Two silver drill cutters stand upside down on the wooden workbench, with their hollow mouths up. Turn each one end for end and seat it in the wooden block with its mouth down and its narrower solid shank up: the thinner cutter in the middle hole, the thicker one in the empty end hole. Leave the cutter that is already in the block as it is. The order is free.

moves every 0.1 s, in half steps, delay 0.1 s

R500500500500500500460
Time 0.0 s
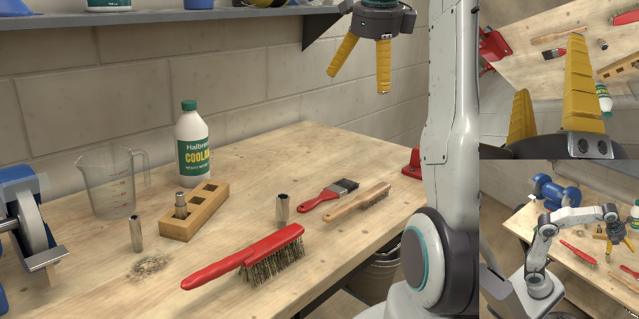C523 R563540441501598521426515435101e560485362

R486514497498496500460
R465536492496490499460
R443558489492482500460
R429570485490478500462
R422576481490476500500
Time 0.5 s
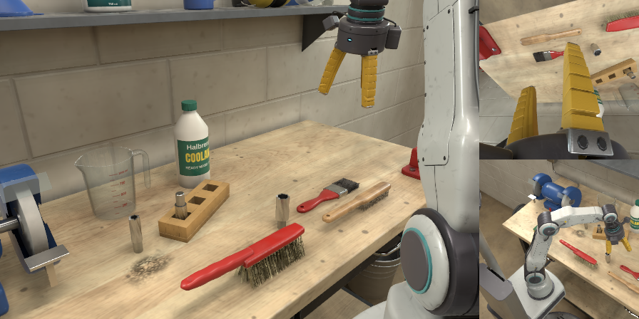C523 R555549439499599517433512427081e558485362

R420576481490476500500
R420576481490476498500
R422578481490476498500
R422578481490476498500
R424576482490476498500
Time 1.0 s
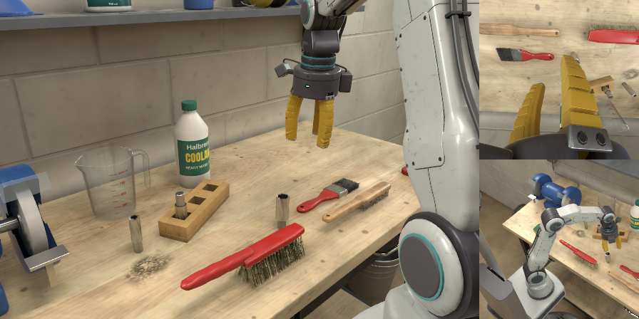C523 R534570434498600507451505413055e550487367

R434576484490480498500
R447576487492484498500
R465570490496488499500
R483558494
R494538499500498500500
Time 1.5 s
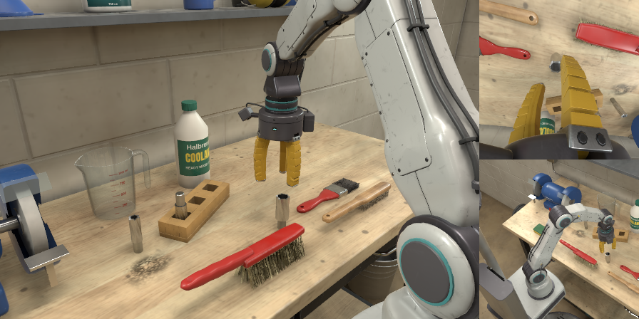C523 R520590430500600500465500406055e541494376

hold
hold
hold
R502502500
R502518500
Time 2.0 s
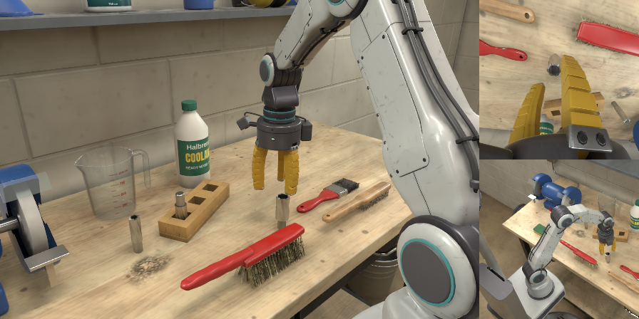C523 R519593430500600500465500406055e540496378

R502532500
R502536500
R502532500
R502528500
R500524500
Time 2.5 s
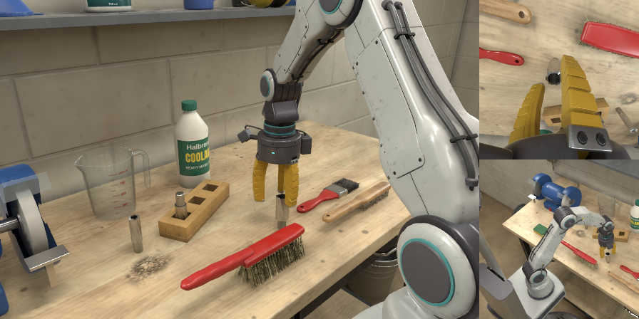C523 R520601430500600500465500406055e539498381

R500516500
hold
hold
R500498500500500500460
R500498500500500500460
R500498502500500500460
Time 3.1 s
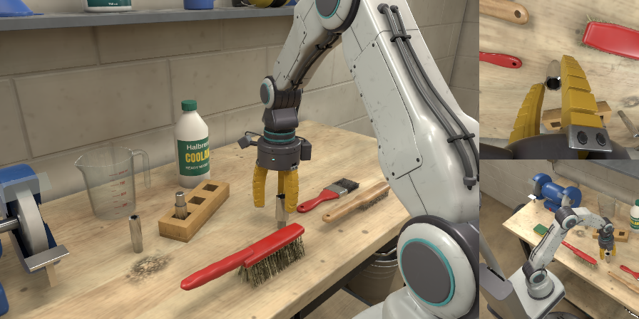C523 R520603430500600500465500406055e538500383

hold
hold
R500502500500500500460
R500500500500500500460
R502500500500500500464
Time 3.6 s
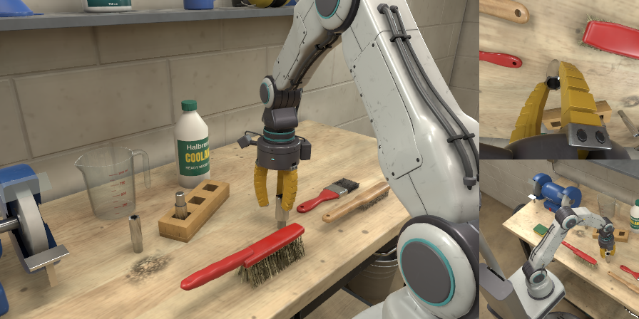C523 R520603430500600500465500406035e538500383

hold
R500502500
hold
hold
R482504498
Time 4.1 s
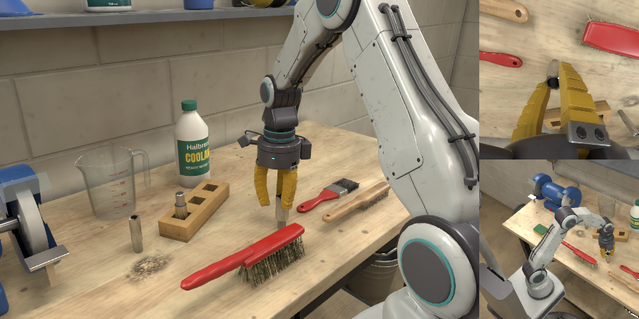C523 R520603430500600500465500406031e538500383

R465504494
R454508493
R454514493
R457520492
R461524493
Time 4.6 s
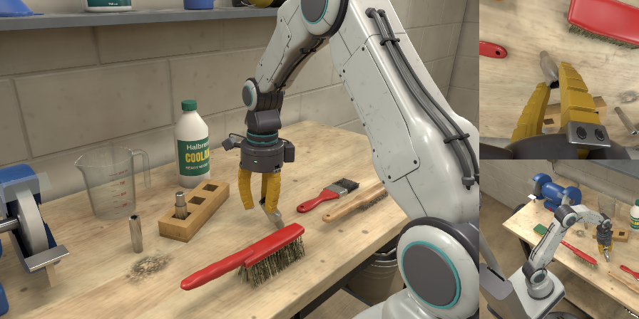C523 R510605428500600500465500406032e533501383

R465528494
R468532496
R476532498
R482530498
R488528497
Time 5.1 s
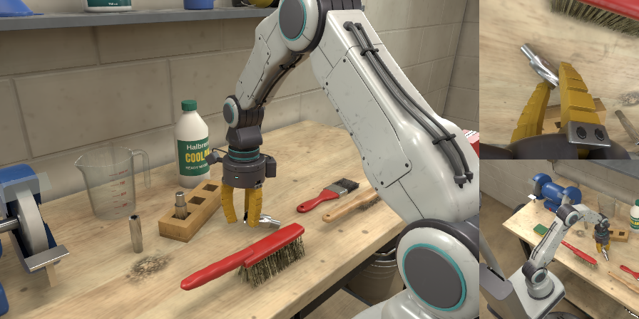C523 R502612427500600500465500406032e527506385

R492524498
R496514499
hold
hold
hold
hold
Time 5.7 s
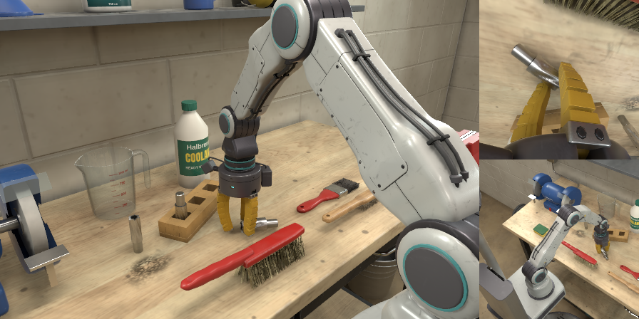C523 R500617427500600500465500406031e524509386

hold
R504500501
hold
hold
hold
R502500500500500500521
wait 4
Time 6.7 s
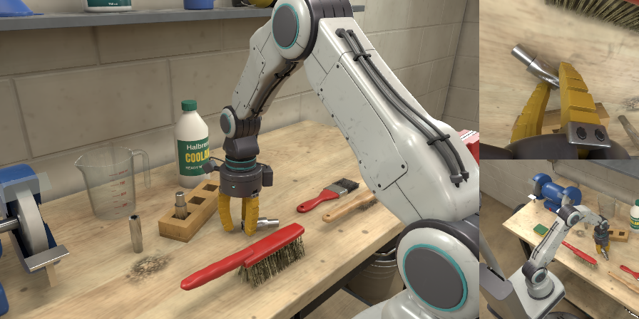C523 R500617427500600500465500406035e525509386

hold
hold
hold
R502484500500496500500
R506456501500492500500
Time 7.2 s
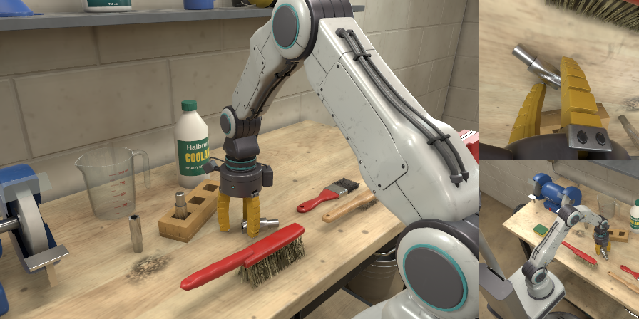C523 R500617427500600500465500406051e525509386

R516450504500478500489
R528468505500458500500
R535488506500444500500
R539496507500440500500
R537498507500440500500
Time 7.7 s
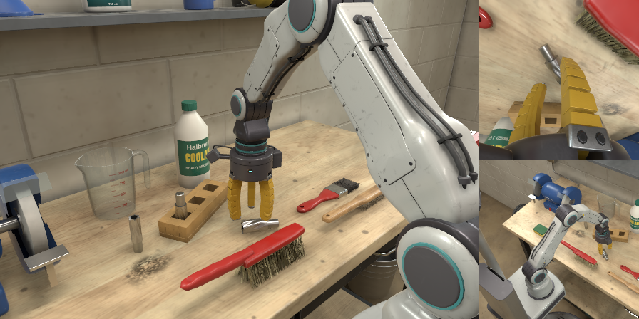C523 R507608428500600500499500400047e530504384

R538500505500440500500
R537500507500440500500
R539500507500440500500
R534500506500448500500
R524500504500462500500
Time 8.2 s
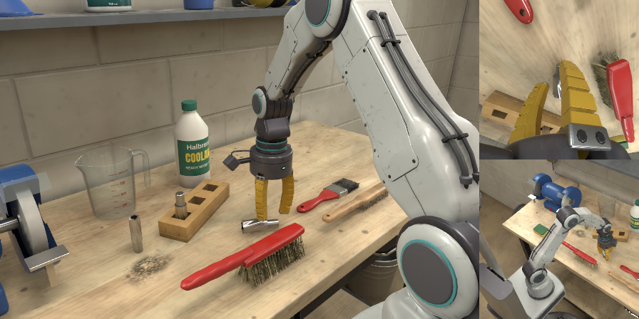C523 R517608430500600500552500415041e535502384

R514500501500478500500
R506500501
R502500500498498500500
hold
R500500500500500500500
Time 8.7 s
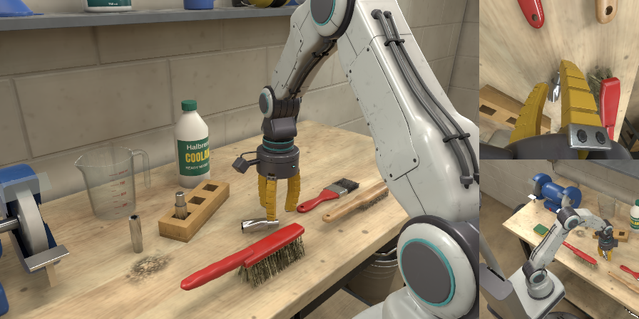C523 R519608430500600500564500423041e537502385

R500508500
R500522498
R503530497
R502530499
R500524500
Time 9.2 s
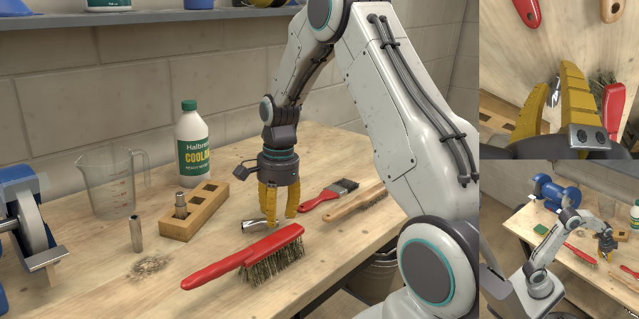C523 R520613429500600500564500423041e536504387

R500522500
R500516500
hold
hold
R500500500500500500471
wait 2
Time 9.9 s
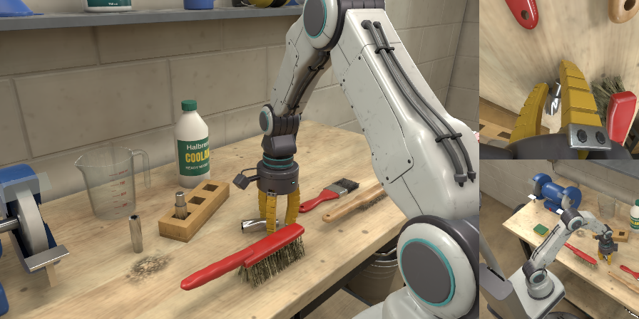C523 R519617430500600500564500423041e536506389

hold
hold
hold
hold
hold
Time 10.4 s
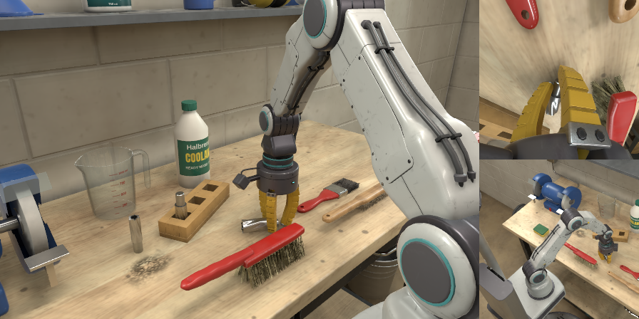C523 R519617430500600500564500423022e535506389

hold
hold
R498488500
R492474498
R486464499500500500490
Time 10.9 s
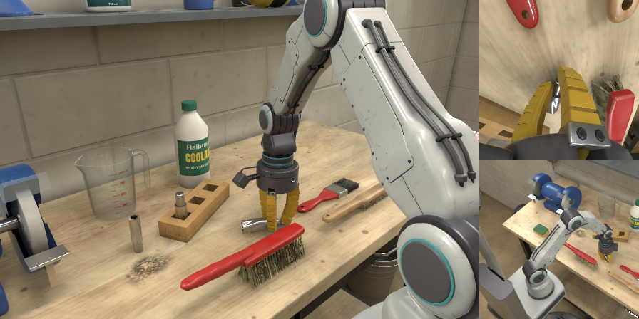C523 R519615429500600500564500423021e536506388

R480460497
R472462495
R466462496
R464464496
R466462494
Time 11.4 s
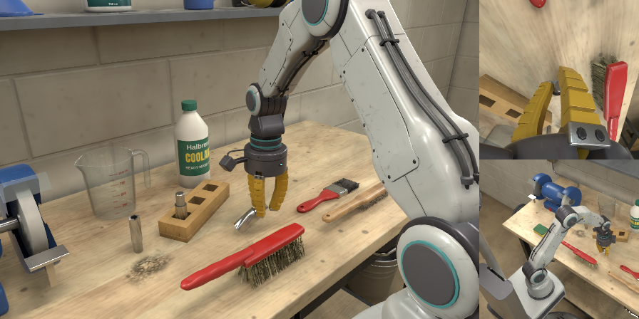C523 R512605428500600500564500423020e534502383

R474462496500500500494
R488464499
R496478501
R500492500
hold
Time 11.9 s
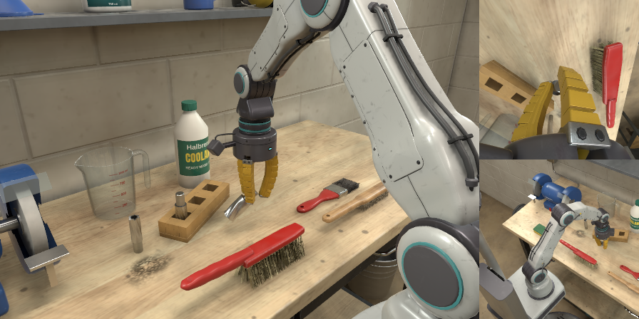C523 R507598428500600500564500423020e533499379

hold
R502498500502500500492
hold
R502498500500500500500
R500500500
R500500500
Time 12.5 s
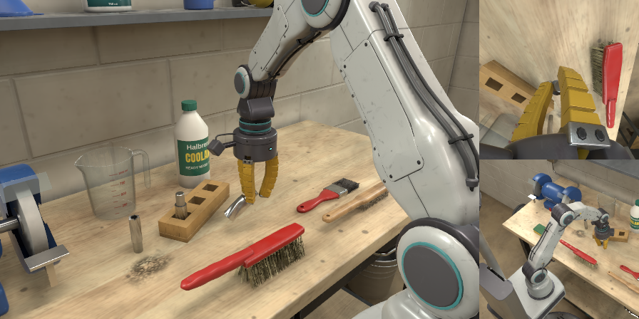C523 R507598428500600500564500423020e533499379

hold
R500494502500498500500
R494470509501486502500
R488442518505474503500
R482418524507464504500
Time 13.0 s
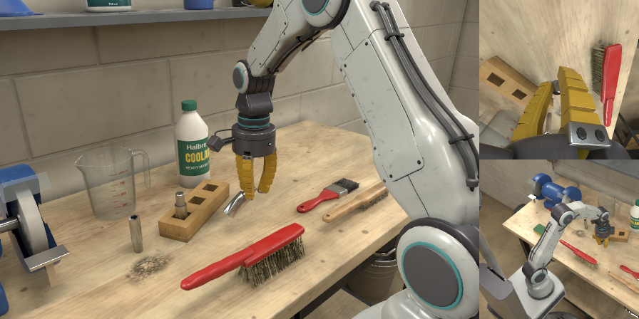C523 R507596428500600500567500426020e533499379

R479406530508458502500
R476404531508452502500
R475408535510448502500
R473424537512446501500
R470446538512444501500
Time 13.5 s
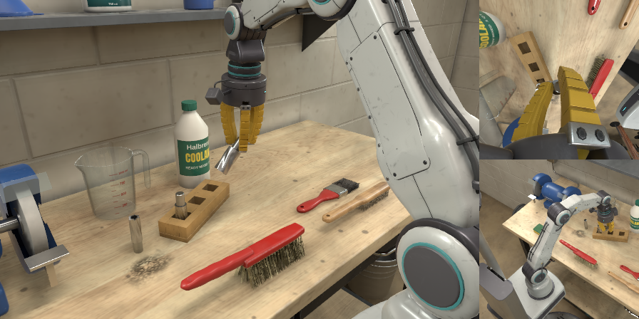C523 R500569437496600508593507464020e534495375

R470470540513442499500
R470486540515442499500
R470496540515442497500
R470498540515442497500
R470498538515442495500
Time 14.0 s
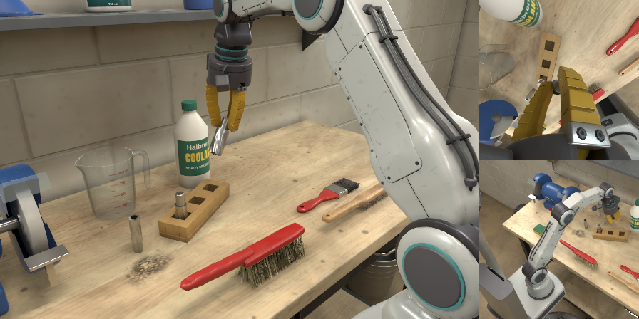C523 R492564448491598517598506518020e531500379

R470498538517442496500
R470498538518442494500
R470498540518444492500
R470498540518444492500
R472504539518446492500
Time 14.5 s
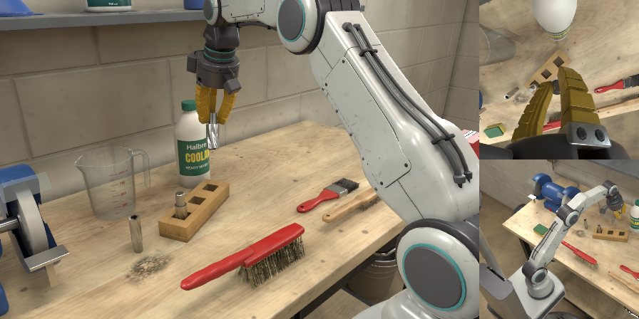C523 R483564459485596526575494566020e526507385

R477530529516456492500
R483560521512468495500
R491584512507482497500
R499592504
R502578499
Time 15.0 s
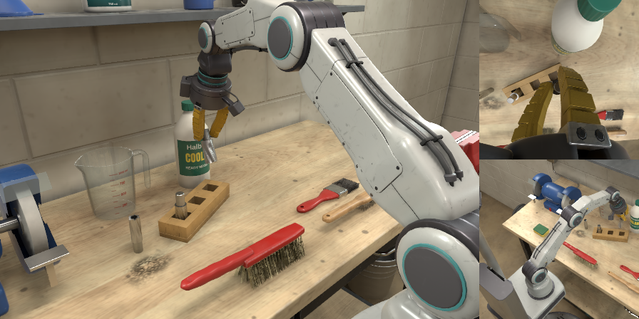C523 R478578465482593531550482584020e523513389

R503550497
R503524497
hold
hold
hold
hold
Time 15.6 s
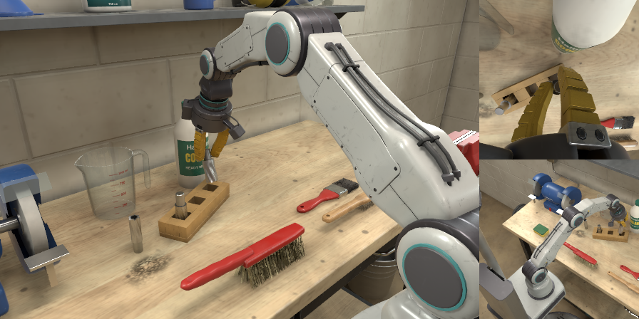C523 R479588465482593531551482584020e523515390

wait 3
R500504500507500504500
R500510502514502510500
R501512502516502510500
R502508500513502507500
R502508500507500504500
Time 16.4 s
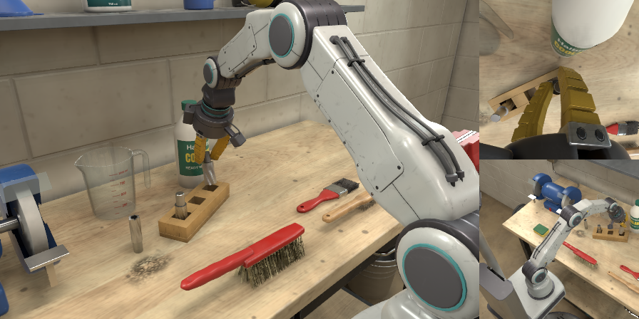C523 R478590465477589539552478582020e524512388

R500506502
R499508504
R499506506
R499504504502500500500
R502504499505500503500
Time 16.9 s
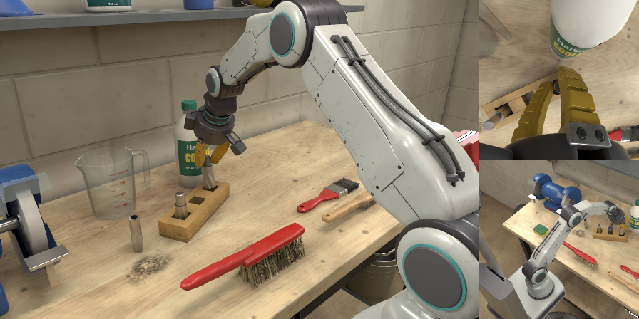C523 R478593466476588541553476582020e524512388

R506506491513500507500
R510508486520500513500
R510512484523500514500
R510516484521500513500
R507516489
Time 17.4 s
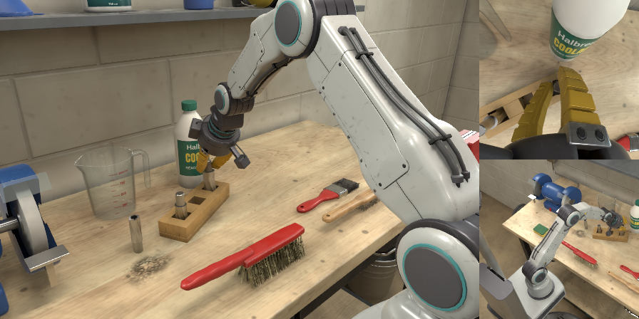C523 R479595464469579553555469578020e526508386

R503512497503500503500
R502508500
R502504500
R502502500
R500500500
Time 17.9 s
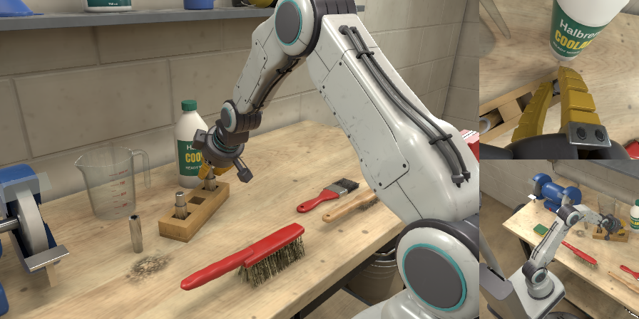C523 R480599463466575557556467576020e526508386

hold
hold
R502500500500500500519
hold
hold
hold
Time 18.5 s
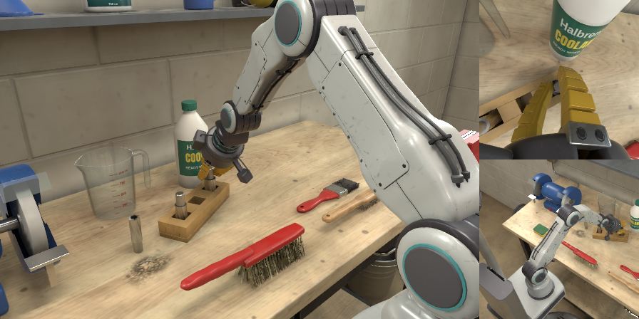C523 R480599463466575557556467576024e525508386

hold
hold
R500494498
R503472495
R505446487
